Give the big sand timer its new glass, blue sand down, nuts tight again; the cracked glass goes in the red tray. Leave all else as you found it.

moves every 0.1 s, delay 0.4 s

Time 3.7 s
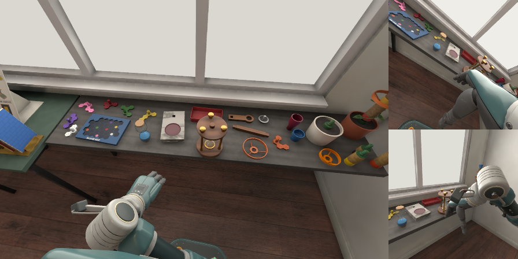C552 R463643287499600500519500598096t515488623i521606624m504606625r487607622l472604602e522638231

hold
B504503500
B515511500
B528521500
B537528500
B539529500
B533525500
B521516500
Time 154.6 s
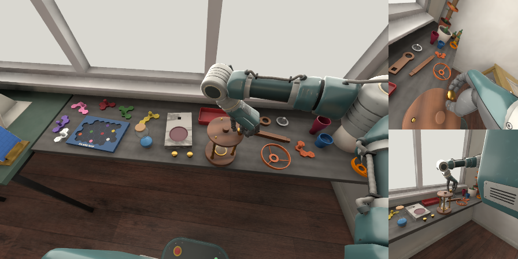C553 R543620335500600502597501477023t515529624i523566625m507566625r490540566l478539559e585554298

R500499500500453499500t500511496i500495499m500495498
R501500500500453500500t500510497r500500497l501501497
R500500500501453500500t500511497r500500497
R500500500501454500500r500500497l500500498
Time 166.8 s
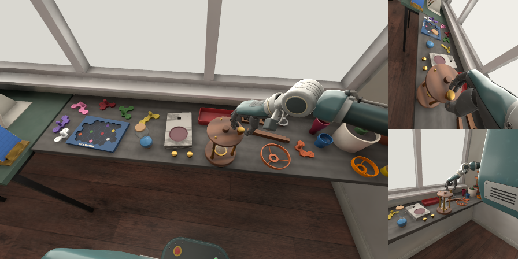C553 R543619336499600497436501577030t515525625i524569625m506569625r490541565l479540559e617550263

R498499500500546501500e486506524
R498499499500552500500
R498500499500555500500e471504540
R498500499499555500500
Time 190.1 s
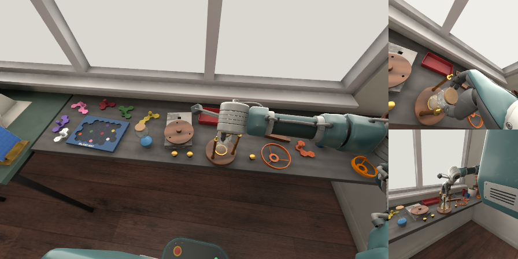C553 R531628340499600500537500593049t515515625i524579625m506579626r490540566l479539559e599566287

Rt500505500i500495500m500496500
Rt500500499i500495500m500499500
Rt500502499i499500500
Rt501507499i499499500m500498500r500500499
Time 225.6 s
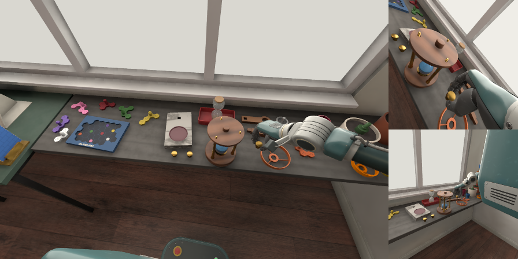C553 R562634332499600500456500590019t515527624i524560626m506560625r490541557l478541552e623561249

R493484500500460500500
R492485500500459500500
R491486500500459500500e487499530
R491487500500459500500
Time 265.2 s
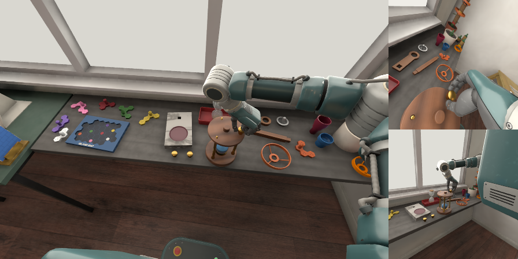C553 R544619336500600500600500495023t515527624i524565625m506565625r490542556l478541551e587550297

R499500499500445499500r500497504l501497504
R499499500500446500500r500499505l501499504e535495461
R500499500501446500500l501499504
R499498500501447500500r500501503e528497461
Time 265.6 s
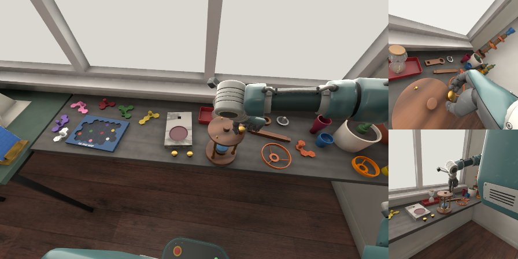C553 R544619336499600500583500556029t515525624i524568625m506569625r490542557l478541552e596546290

R499498500500453500500r500500502l500500502
R499498501500461501500e510492481
R499499501500465501500
R500499500501468500500
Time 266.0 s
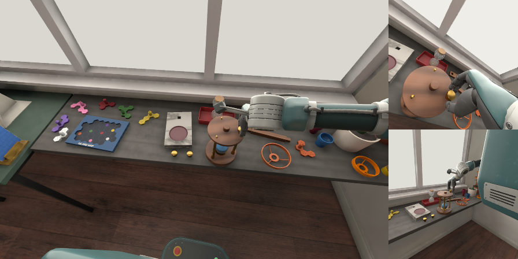C553 R544620336500600499505501600030t515524624i524569625m506569625r490540564l479539558e612543271

R500498500501471500500r500500501
R499498501501472500500e502509500
R498499500501471500500e503524502
R499501499500467499500e504536502
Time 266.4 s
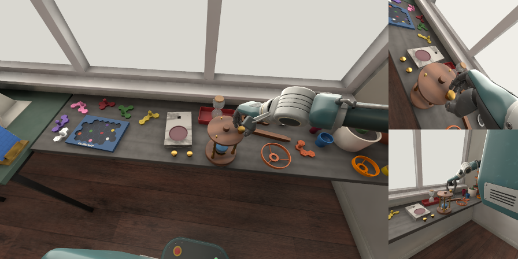C553 R543619336500600499449501586030t515524624i524569625m506569625r490540565l479539559e614539265

R499500498500463500500e499541508
R498499498500459500500
R498499499501453500500e484523525
R497499499501447499500
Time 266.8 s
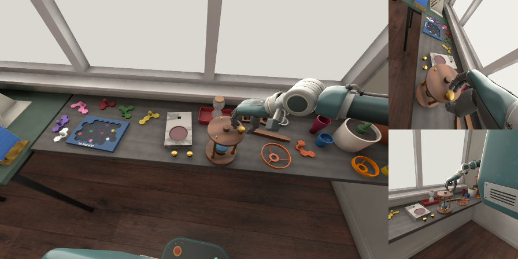C553 R544619336500600499417500556030t515524624i524569625m506569625r490540566l479539559e615548266

R497500499500445499500
R498499499500449499500e468504536
R498500498500461499500
R499500498501474499500
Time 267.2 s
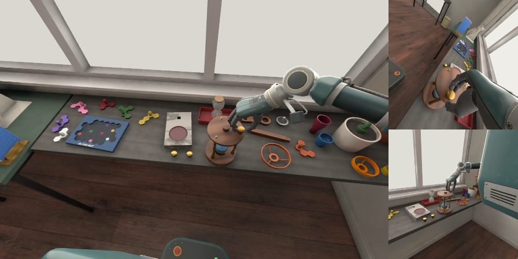C553 R544619336500600499400500494030t515524624i524569625m506569625r490540566l479539559e609558276

R500500498501487499500
hold
R499499500500500499500
hold
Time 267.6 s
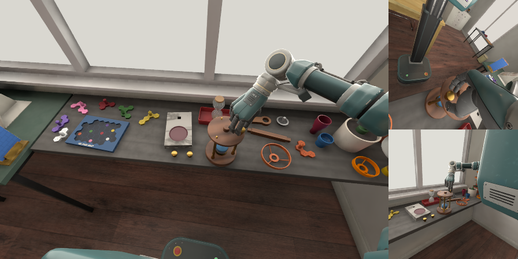C553 R543619335500600499425499434030t515524624i524569625m506569625r490540566l479539559e599561287

hold
R499500499t500504500i500497500m500497500
R499500499500503500500t500505500i500496500m500496500
R499500499500507500500t500505500i500496500m500496500
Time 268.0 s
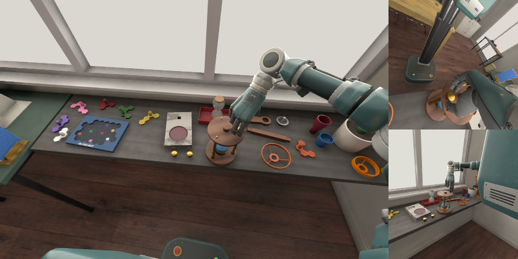C553 R544619336500600500430500429030t515524624i524569625m506569625r490540566l479539559e598560288

R499499499500516500500t500505500i500496500m500496500
R499499499500526500500t500499500i500495500m500496500
R500500499500537500500i500501500m500496500
R500501499500543500500t502505499i499499500m500499500
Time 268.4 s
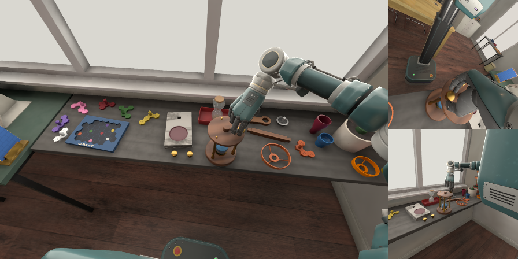C553 R544619336500600499428500431023t515528624i524566625m506566625r490540566l479539559e599561287

R500502500500546501500t502510498i499497499m500498499r500500498l500500499
R500502500500546501500t502513497i499494499m500495498r500500497l501500497
R500501500500546500500i499494498m500494497
R500501500500546500500r500500497l501501497
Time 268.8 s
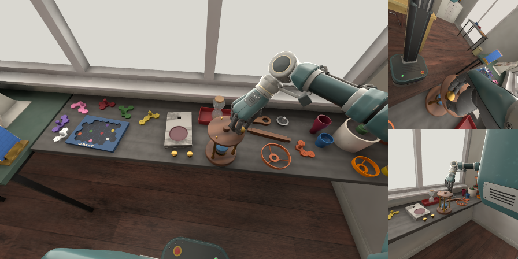C553 R544619336501600499405501469022t514527625i524564626m506564626r490540566l479539559e608561277

R500501500500546500500i499493498r500500497
R500501499500546501500t501511497l500500498
R499502499500546501500r500500497l500500498
R499502499500546500500
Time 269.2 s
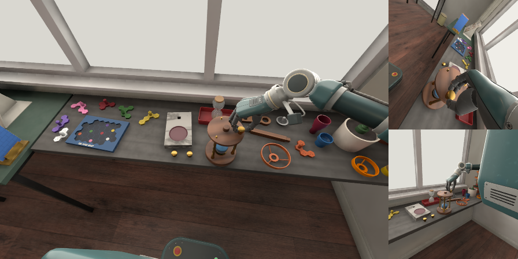C553 R544620336501600499407501536019t515530624i524564626m507564625r491540563l479539557e616559266

R499502500500547500500r499500497l500501498
R499502500500547500500
R499502500499547500500
R499502500499547499500i499495498r500501499l500501499
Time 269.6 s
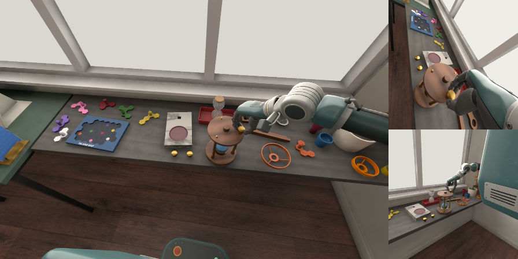C552 R544620336499600499451500587019t514530624i524564625m507564625r491540560l479540554e618558263

R499502500499547499500
R499502500499546499500
R500502499499541499500i499496499m499496499r500501499l500501499
R500501499499535499500
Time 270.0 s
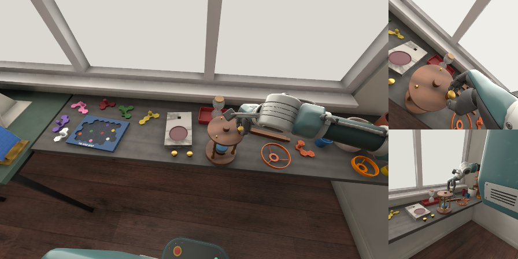C552 R543619336498600500518500598019t514530624i524563625m507563625r490540558l478541552e611562274

R499501499499530499500
R499502499499527499500t504512497r500502499
R500501499499521499500
R500501499499515499500
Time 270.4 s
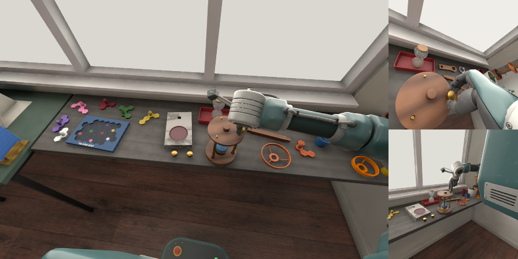C553 R544619336499600501573500569019t513529624i524563625m506563625r490541557l478542551e600567286

R499501499499508500500
R500501499499503500500
Rt505512497
hold
